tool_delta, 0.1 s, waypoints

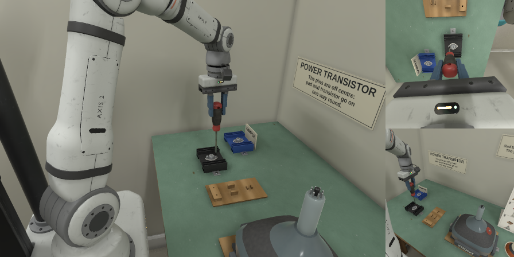R 75 324 723, 1 100 -1, -96 1 -27, 31. Camera 1285, -1 47 88, 100 1 0

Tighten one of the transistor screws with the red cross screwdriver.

R499501505499500558491
